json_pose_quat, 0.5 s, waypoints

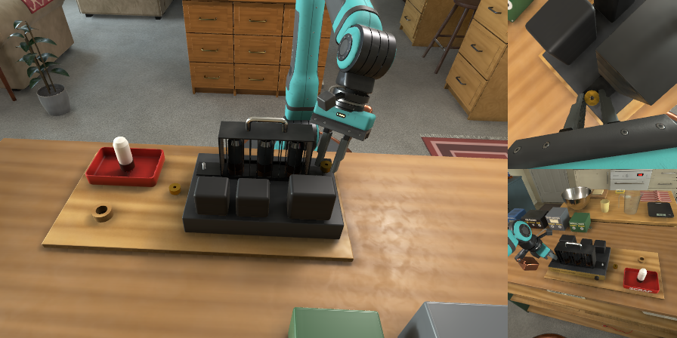R 571 85 87, 37 -14 -92, -36 -93 0, 24. Base. Camera 1117 36 547, -72 -14 -68, -21 98 2
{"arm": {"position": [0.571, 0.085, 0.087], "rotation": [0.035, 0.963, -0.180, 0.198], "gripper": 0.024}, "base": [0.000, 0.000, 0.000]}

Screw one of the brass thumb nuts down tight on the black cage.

{"arm": {"position": [0.571, 0.085, 0.082], "gripper": 0.000}}
